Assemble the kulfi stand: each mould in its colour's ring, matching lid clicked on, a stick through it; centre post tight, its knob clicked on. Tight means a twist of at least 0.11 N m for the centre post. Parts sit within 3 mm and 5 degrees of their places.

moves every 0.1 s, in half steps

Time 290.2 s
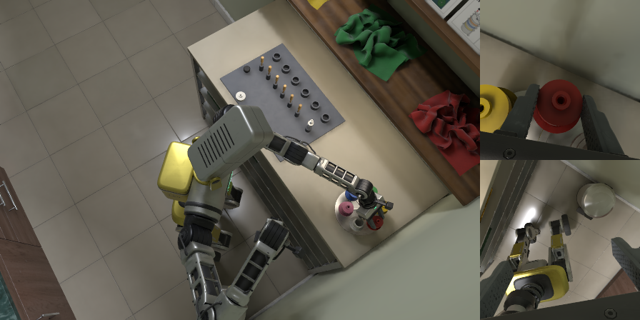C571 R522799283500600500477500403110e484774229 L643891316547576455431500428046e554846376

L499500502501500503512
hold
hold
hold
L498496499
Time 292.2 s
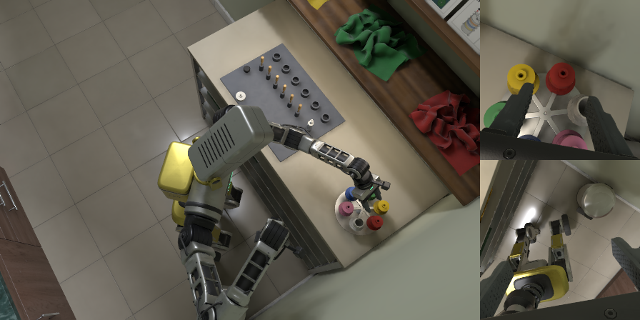C571 R522799283500600500477500403110e484774229 L631865331547576455431500428058e553853394

L452446573
L459466561
L472480542
L484492521
hold
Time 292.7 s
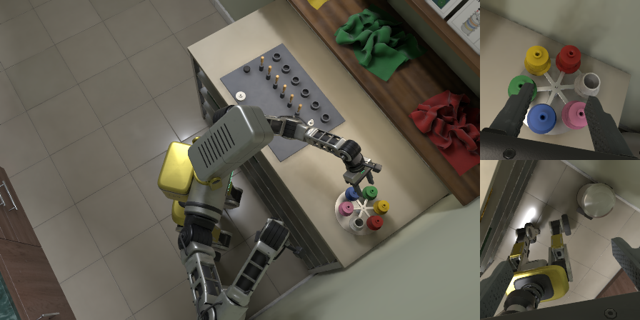C571 R522799283500600500477500403110e484774229 L623858343546577455431500428058e551855406

hold
hold
L501502503
L500504515498496499500
L499508537496490500500
L496512562494484499500e479514552
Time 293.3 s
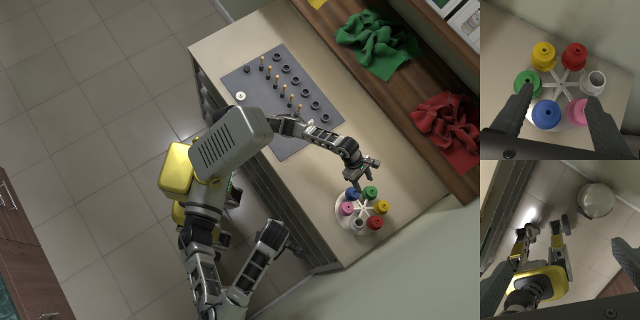C571 R522799283500600500477500403110e484774229 L622859348548576456434498425058e550857409

L493512584494480499500e470514572
L483512600492476499500e459514585
L472508606492474499500e449510593
L463502606495476496500e443500597
L454496598500480496500e439488597
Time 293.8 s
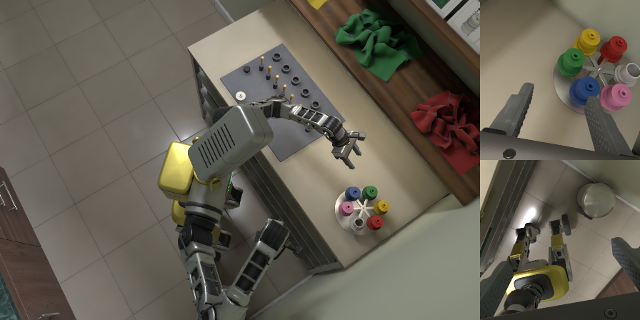C571 R522799283500600500477500403110e484774229 L615861375559572464452495412058e537860432

L448492582500482496500e439476591
L443490562502486496500e443468582
L444490545503492497500e452462568
L451490531505496498500e461464553
L460492519e472468538
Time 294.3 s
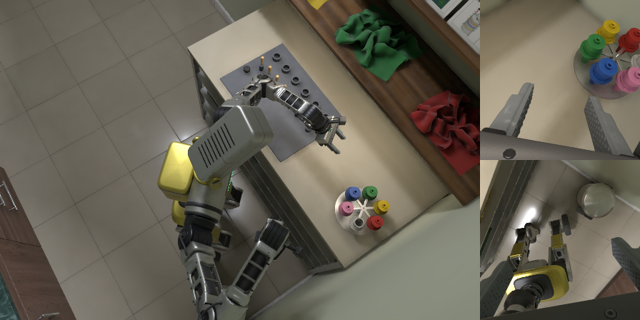C571 R522799283500600500477500403110e484774229 L601858389565570471461499408058e523851452

L474496510503500499500e480478526
L488498503
hold
hold
L487510514
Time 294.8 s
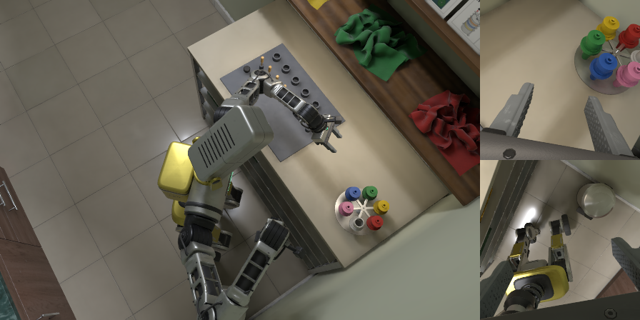C571 R522799283500600500477500403110e484774229 L598858390565570472460500408058e520848455

L473520530500498500500
L460528539e434506525
L455532546498496499500e419542505
L450538552e402562489
L443542562498496499500e385558483
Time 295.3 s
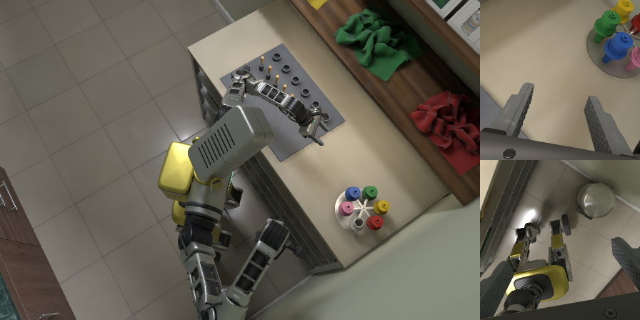C571 R522799283500600500477500403110e484774229 L586866401566570473463499407058e501854459

L436546570498494499500e369544478
L431548574501494498500
L429548575501494498500
L424546576500492500500
L422540575499490502500
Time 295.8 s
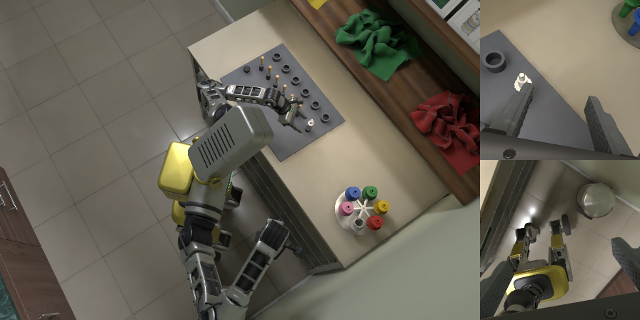C571 R522799283500600500477500403110e484774229 L567878421569569476468499405058e465861450

L420534576501488507500
L417530577504486515503e417496445
L412524574505484518500e439518426
L409518571504484520500e456530419
L406518567504484520500e465526423
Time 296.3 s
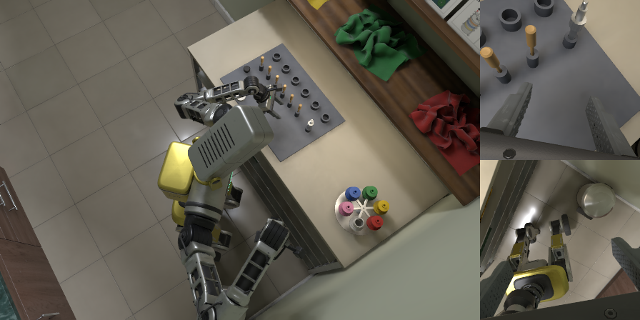C571 R522799283500600500477500403110e484774229 L543884441561578487482499402061e444862432

L405522565503484517500e471520428
L404526562502486514500e469508433
L405528560502488510500e477506435
L404530558500488509500e481504441
L405532556500488509500e477494454
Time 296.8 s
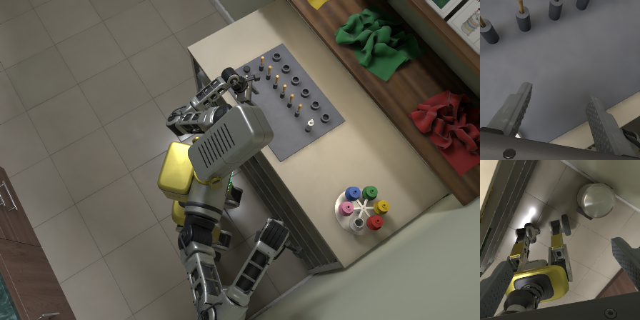C571 R522799283500600500477500403110e484774229 L517891457554584496494499400061e436864414

L405534556501490507500e479488464
L407532555501490507500e494502469
L422528546502490505500e499506478
L443522534500492504500e497500488
L464514521
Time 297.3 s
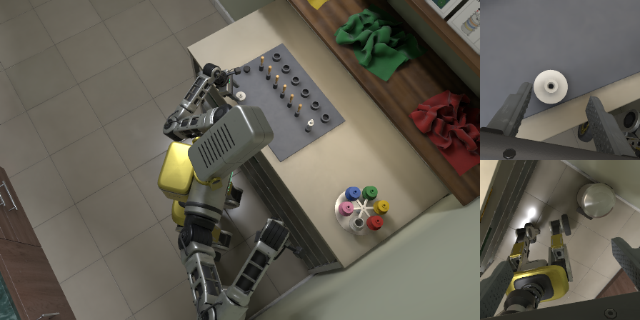C571 R522799283500600500477500403110e484774229 L496898469550586501502499400061e433863407

L482506511501498503500
hold
hold
L500500500
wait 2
L502504501
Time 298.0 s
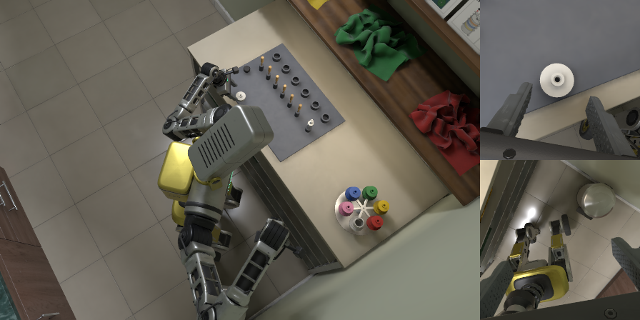C571 R522799283500600500477500403110e484774229 L495899470549587501503500400061e433863407

L511516505
L521528507
L528540506
L530546502
L524540500
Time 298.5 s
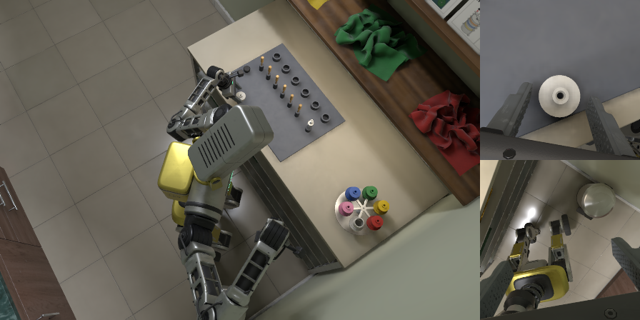C571 R522799283500600500477500403110e484774229 L501908471550587501503500400061e437866408

L515528500
L506514501
hold
hold
L500498500501500498472
hold
